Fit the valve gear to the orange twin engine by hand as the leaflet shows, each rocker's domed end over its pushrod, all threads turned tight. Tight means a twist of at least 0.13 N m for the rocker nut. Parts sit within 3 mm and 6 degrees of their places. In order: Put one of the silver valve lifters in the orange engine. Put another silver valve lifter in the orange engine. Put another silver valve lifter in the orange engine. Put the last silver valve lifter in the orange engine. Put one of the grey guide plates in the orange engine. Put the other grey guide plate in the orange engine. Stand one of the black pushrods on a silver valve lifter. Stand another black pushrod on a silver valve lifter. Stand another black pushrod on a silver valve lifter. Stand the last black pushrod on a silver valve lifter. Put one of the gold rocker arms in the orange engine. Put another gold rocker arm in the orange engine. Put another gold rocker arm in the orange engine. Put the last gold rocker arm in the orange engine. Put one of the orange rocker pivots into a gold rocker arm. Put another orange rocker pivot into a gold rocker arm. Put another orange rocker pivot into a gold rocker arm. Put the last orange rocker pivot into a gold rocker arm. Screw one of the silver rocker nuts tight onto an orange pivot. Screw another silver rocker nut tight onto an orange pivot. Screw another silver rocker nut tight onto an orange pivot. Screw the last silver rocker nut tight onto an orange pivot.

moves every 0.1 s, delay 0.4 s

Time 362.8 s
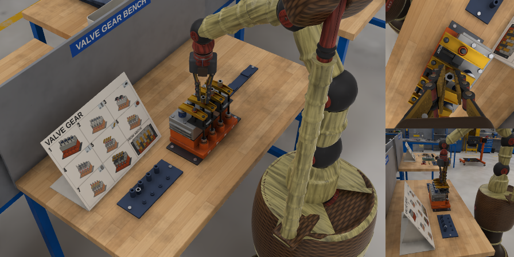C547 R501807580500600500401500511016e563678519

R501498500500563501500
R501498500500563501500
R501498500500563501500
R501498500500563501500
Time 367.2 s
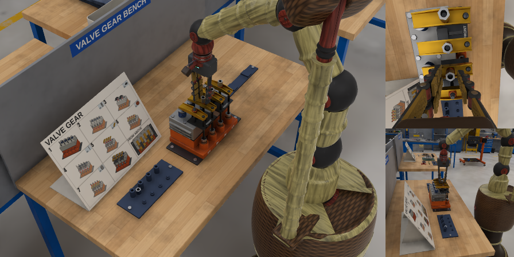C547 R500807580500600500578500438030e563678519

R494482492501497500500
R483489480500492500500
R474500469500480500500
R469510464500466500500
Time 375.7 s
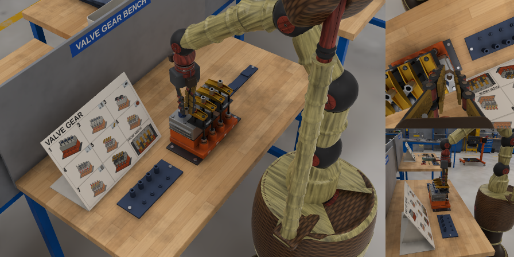C547 R488803564500600499418500443016e561677514

hold
R501499500500499500500
hold
R501499500500500500500
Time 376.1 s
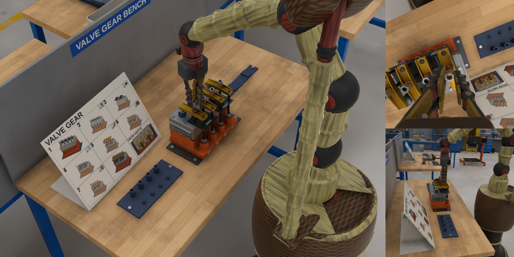C547 R493802569501600499419500442016e563677515

hold
hold
hold
R502498500
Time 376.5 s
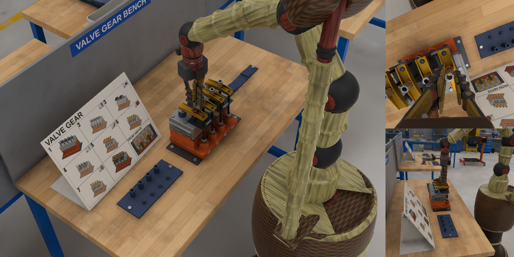C547 R493802569501600499419500441016e562677515

hold
hold
R502499500
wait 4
R501501499500501501500
R501502499
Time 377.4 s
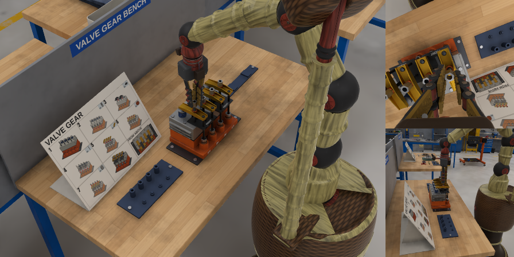C547 R493802569501600499419500442016e563677515

R501503499501501501500
R501503500
R501504500
R501503500500500501500
R502503500
hold
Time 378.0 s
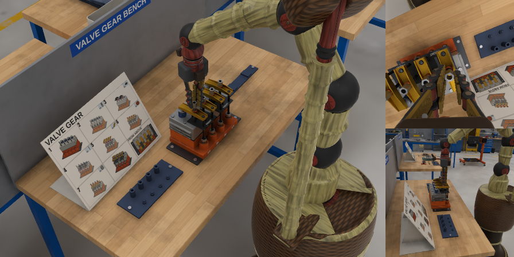C547 R493803569500600500418500442016e563677515

R501500500
R501499500
hold
hold
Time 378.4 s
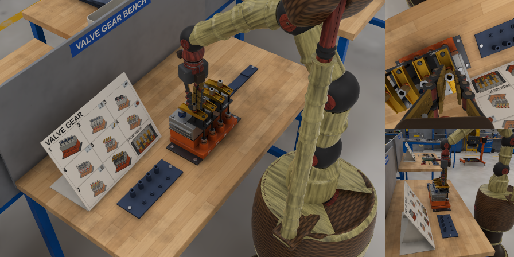C547 R493806569499600500418499443016e562677515

R501499500500523500500
R501499500500546500500
R502499500500559500500
R502499500500559501500
R502499500500559501500
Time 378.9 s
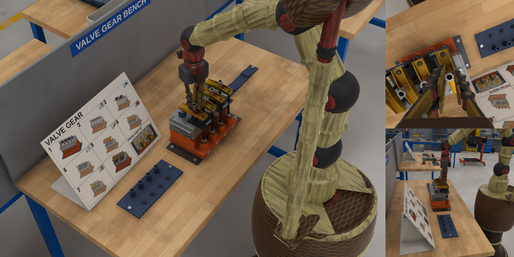C547 R493806569499600500418500443016e562677515

R502499500499559501500
R502499500499559501500
R502499500499560501500
R502499499500560501500
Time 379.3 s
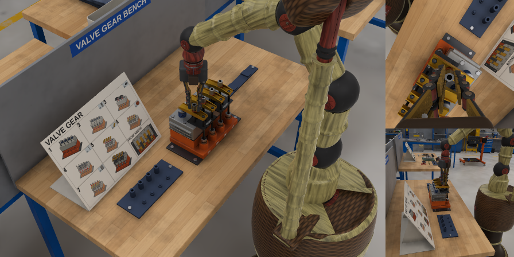C547 R493806569500600501400500499016e562677515

R502499499500559501500
R502499499499559501500
R502499499499560501500
R502499499499560501500
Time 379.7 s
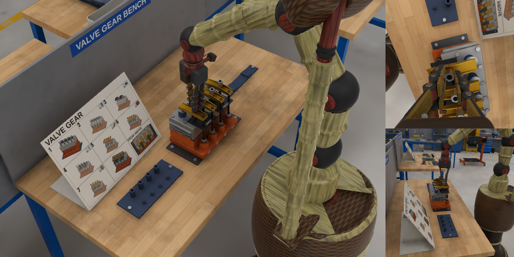C547 R493806569500600500439500579016e562677515

R502499499499559501500
R501499499499559501500
R501499499499559500500
R501499499500560500500
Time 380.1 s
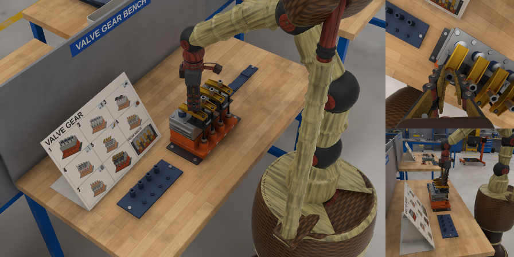C547 R493806569500600500517500599016e562677515

R501499499500560501500
R501499499500559501500
R501499499500559501500
R501499499500559501500
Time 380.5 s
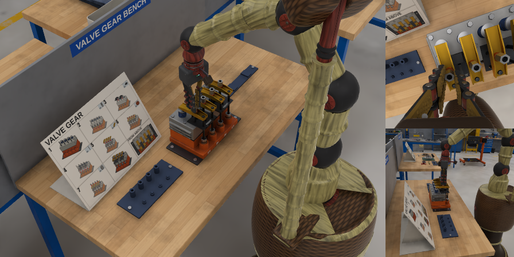C547 R493806569500600500584500555016e562677515

R501499500500560501500
R501499500500560501500
R501499500500559501500
R501499500500559501500
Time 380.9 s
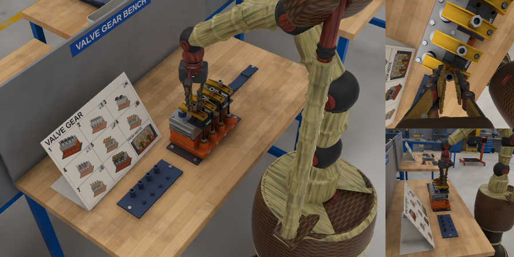C547 R493806569501600500597499476016e562677515

R501499500500559501500
R501499500500560501500
R501499500500556501500
R501499500500537501500
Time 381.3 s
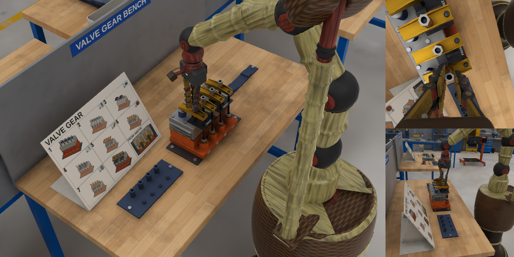C547 R493806569501600500556500417016e562677515

hold
hold
hold
R501499500500500500510
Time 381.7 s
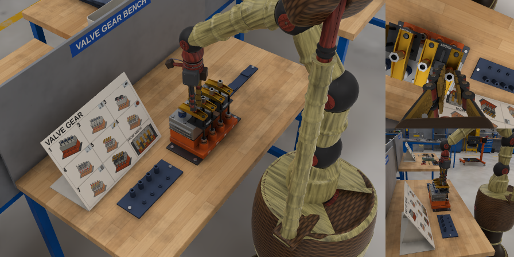C547 R493806569501600500469500405016e561678516

R501499500500500500509
hold
hold
hold
hold
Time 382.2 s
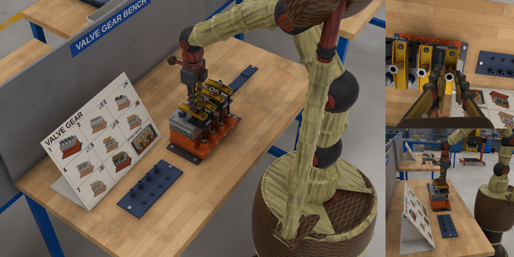C547 R493806569501600500457500410016e561678516

R502498500500487501500
R502498500500465500500
R502498500501447500500
R501499500501440500500
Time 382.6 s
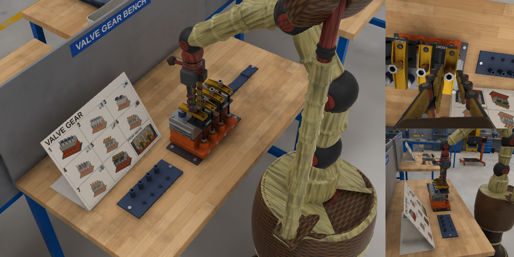C547 R492806569501600500457500410025e561678516

R501499500500439500500
R502498500500439499500
R502498500500438500500
R502498500500438500500
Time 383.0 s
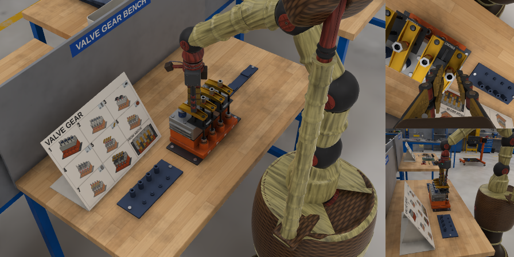C547 R493806569500600501507501400025e562678516

R502498500500439500500
R501498500500439500500
R501499500500439500500
R501499500501439500500
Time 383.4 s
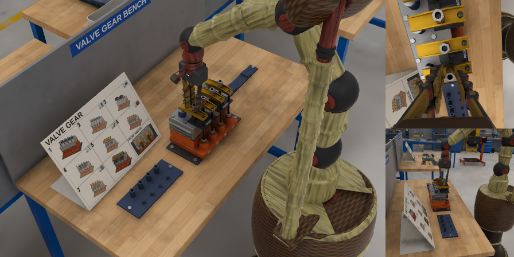C547 R493806569500600500580500440025e562677515

R502498500501439500500
R502498500501438500500
R502498500500439499500
R502499500500439499500
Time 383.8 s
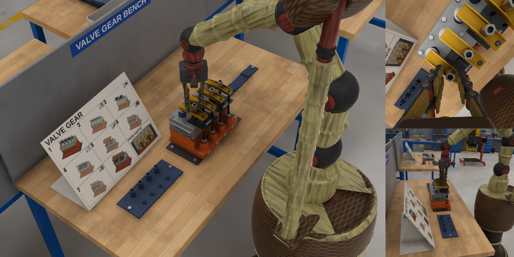C547 R493806569500600500598500520025e562677516

R501499500500439500500
R501499500500438500500
R502498500501439500500
R502498500501439500500
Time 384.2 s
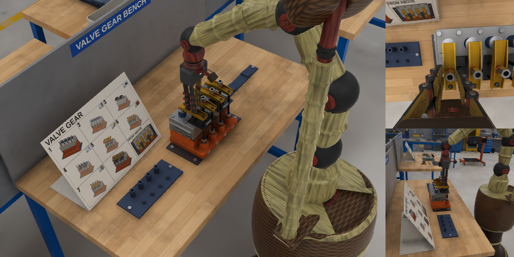C547 R493806569500600500559500581025e562677515

R502498500501439500500
R501498500500438500500
R501498500500439500500
R501498500500439499500
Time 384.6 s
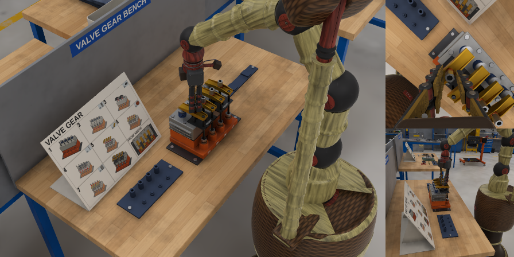C547 R493806569500600500478500598025e562678516

R502498500501451500500
R502499500500474500500
hold
R501499500500500500500
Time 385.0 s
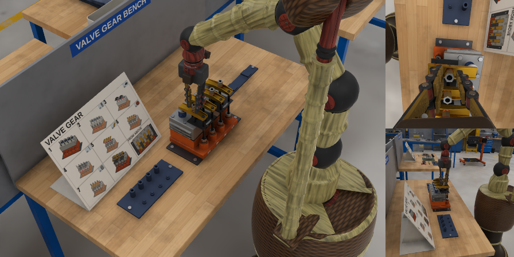C547 R493806569500600499408500539025e562677516

R501498500
R501498499500500500484
hold
hold
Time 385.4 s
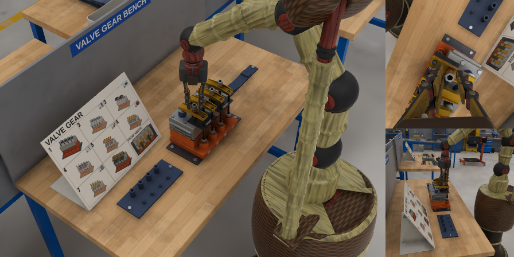C547 R493806569501600499400501506025e562678516

hold
hold
hold
hold
hold
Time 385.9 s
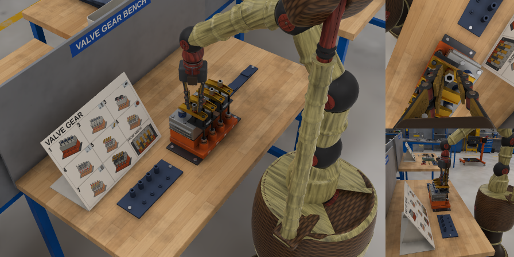C547 R493806569501600500400501506025e561678516

R501498500500504501500
R501498500500523501500
R501498500500545501500
R501498500500558501500
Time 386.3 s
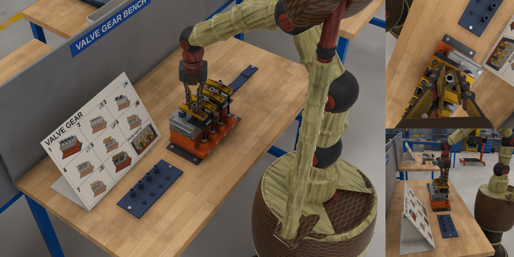C547 R493806569501600500400501506017e561678516

R502498500500561501500
R502498500500561501500
R502498500500562501500
R502498500500562501500
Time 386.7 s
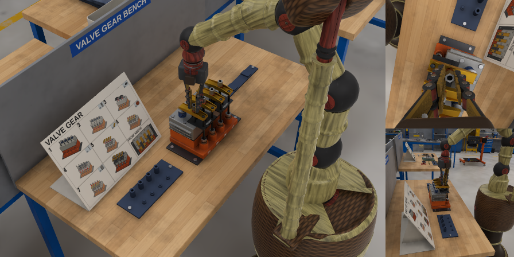C547 R493806569500600500406500535016e562677516

R502498500499561501500
R502498500499561501500
R502498500500561500500
R502498499500561500500
